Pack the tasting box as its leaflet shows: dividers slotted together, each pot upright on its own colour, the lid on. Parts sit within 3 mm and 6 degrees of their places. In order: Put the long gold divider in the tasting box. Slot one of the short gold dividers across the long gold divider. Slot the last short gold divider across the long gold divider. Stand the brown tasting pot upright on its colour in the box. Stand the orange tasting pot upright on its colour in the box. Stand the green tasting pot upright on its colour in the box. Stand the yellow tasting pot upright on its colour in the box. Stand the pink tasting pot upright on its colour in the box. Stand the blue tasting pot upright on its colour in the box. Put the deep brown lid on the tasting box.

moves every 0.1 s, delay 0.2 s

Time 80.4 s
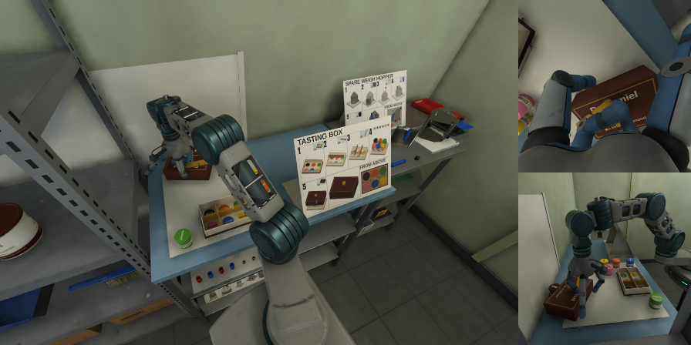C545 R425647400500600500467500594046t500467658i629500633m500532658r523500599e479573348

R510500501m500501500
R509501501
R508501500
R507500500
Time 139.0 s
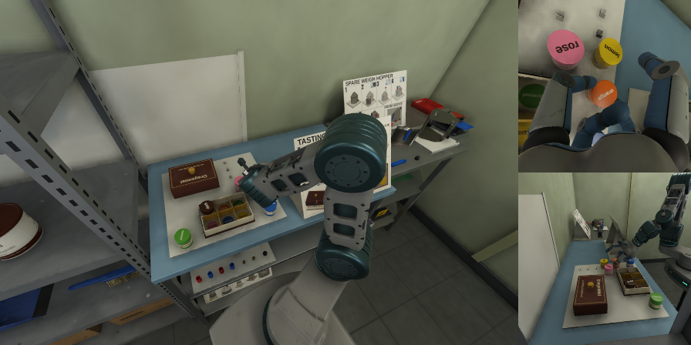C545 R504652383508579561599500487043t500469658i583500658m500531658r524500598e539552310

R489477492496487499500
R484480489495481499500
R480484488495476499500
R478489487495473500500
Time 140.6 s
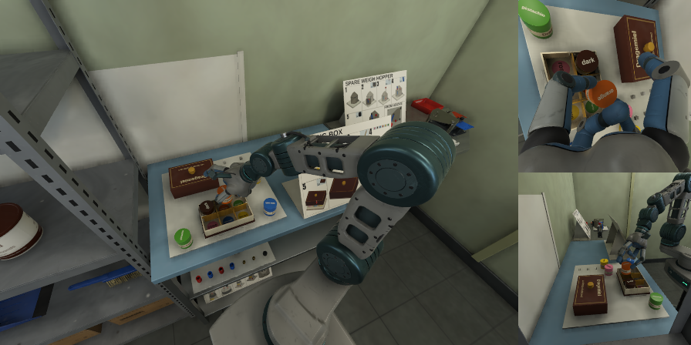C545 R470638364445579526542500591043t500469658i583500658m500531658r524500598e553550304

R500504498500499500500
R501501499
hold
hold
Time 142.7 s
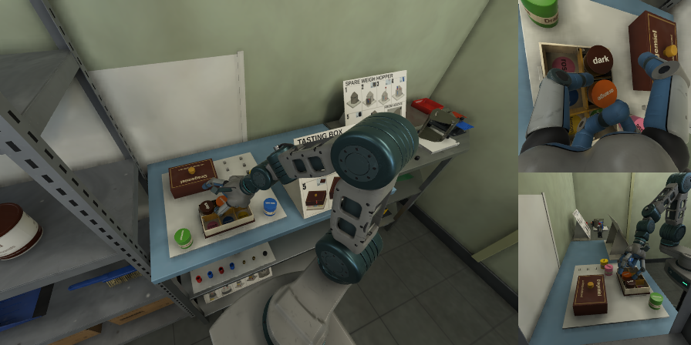C545 R469652364443579524539500592057t500459657i583500658m500536658r524500598e547551311

Rt500502501
Rt500503500
Rt500502500
hold
Rt500501500
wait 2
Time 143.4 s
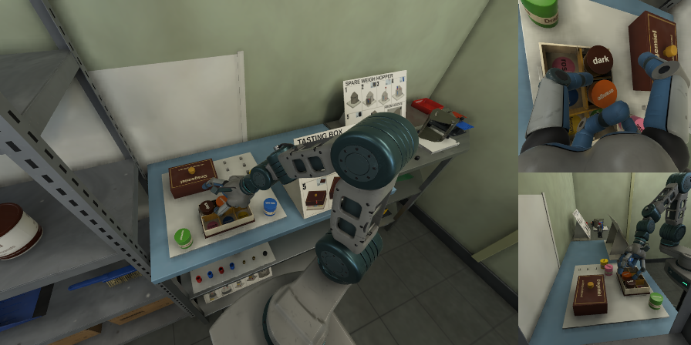C545 R469651364443579524539500592059t500461658i583500658m500538658r524500598e547551311

R501492499
R501485499
R500486498
R497491494500499500500
R487491484500495500500
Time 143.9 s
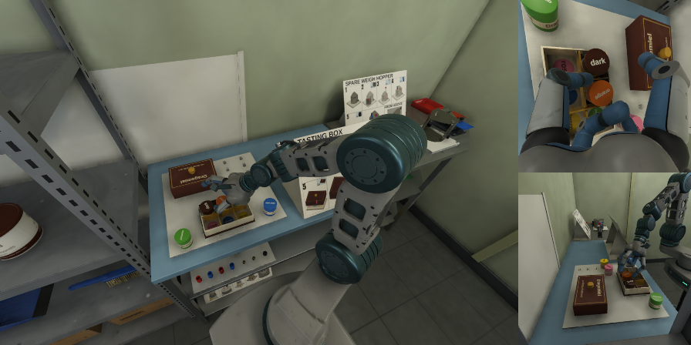C545 R469647364443579524539500592059t500461658i583500658m500538658r524500598e549550308

R477489473500491500500
R471490465500488500500
R468493461500485500500
R466494460500483500500
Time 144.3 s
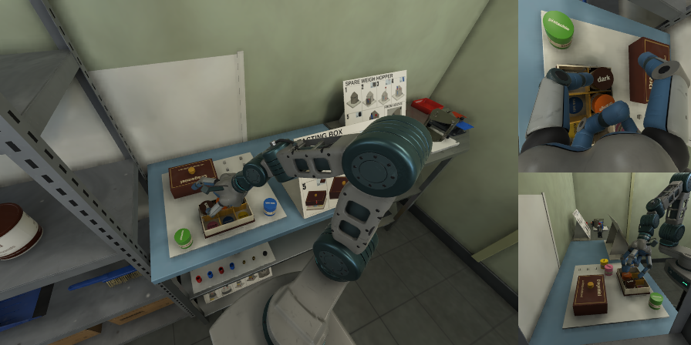C545 R461643354441579517528500596058t500461658i583500658m500538658r524500598e549550307

R467496461500484500500
R470498465500486500500
R475500470500489501500
R483504478500493501500
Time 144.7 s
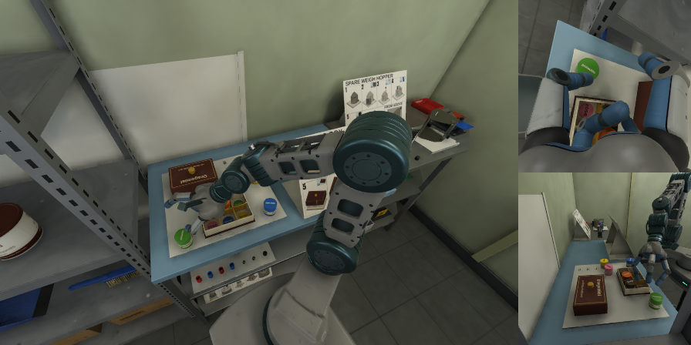C545 R447641338439579503505500600058t500461658i583500658m500538658r524500598e544550310

R490508485500496501500
R496506492500498500500
R499503496
hold
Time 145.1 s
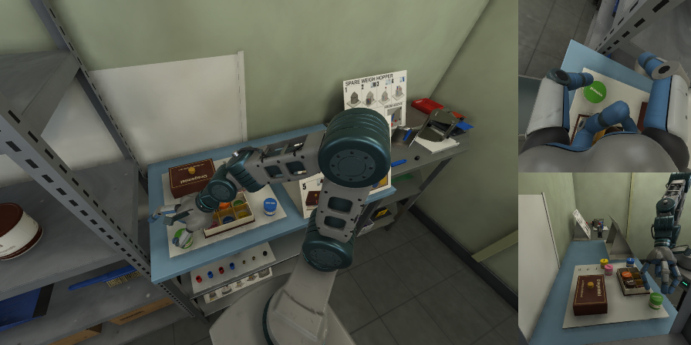C545 R441643331439579499498500600058t500461658i583500658m500538658r524500598e539550312

R501500499
R501501499
R501506499
R502512499
R501517500e483506507
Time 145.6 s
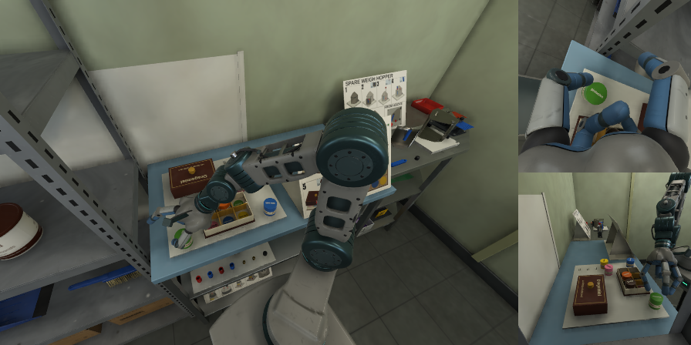C545 R441643331439579499498500600058t500461658i583500658m500538658r524500598e538550312

R501520499
R502518498
R501513499
R501507500
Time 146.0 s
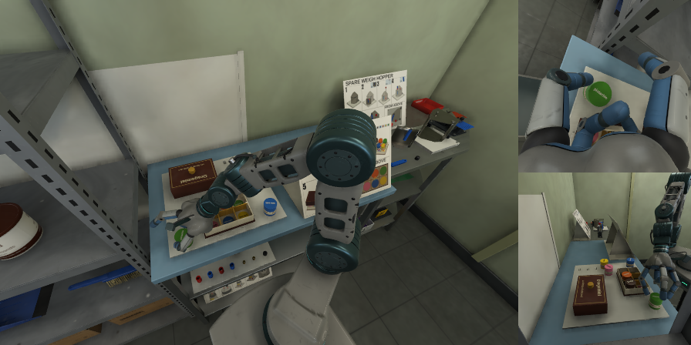C545 R441650331439579499498500600058t500461658i583500658m500538658r524500598e533552314

R502503499
hold
hold
Rt500508500m500494500
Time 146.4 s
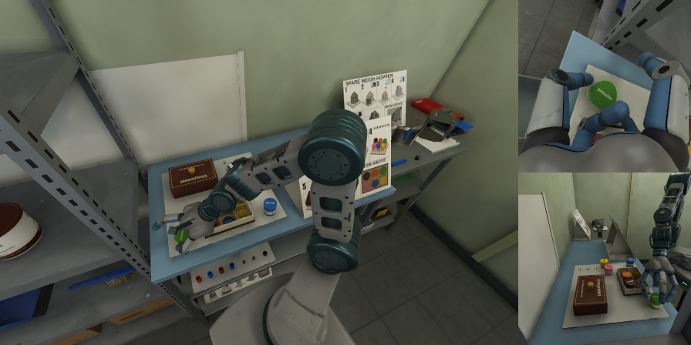C545 R441653331439579499498500600058t500461658i583500658m500538658r524500598e532552314

hold
Rt500507500m500494500
Rm500494500
Rt500503500m500493500
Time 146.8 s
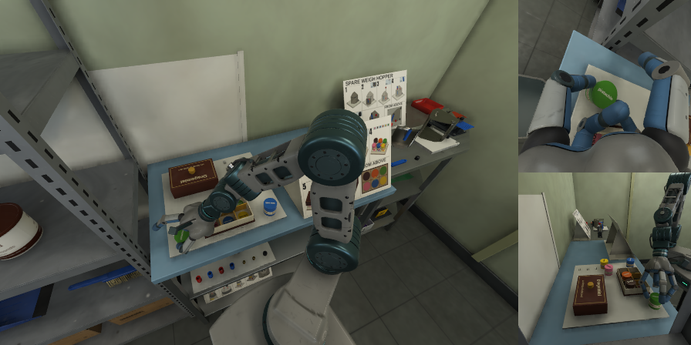C545 R441653331439579499498500600046t500468658i583500658m500534658r524500598e532552314

Rt500503499m500493499
Rt500505498m500491498
Rt500506497m500490497
Rt500507497m500488496
Rt500508497
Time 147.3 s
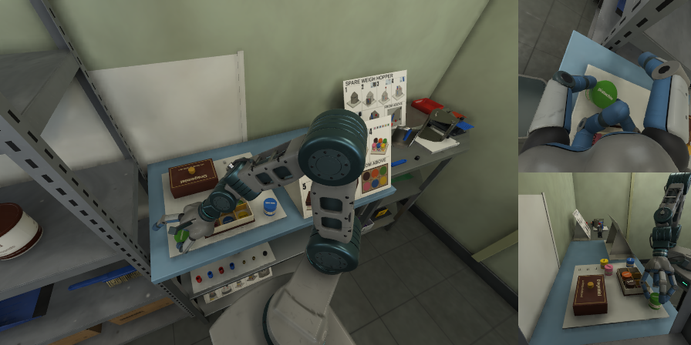C545 R441653331439579499498500600044t500469658i583500658m500532659r524500598e533552314

hold
hold
R501493499
R501485499
R503477500
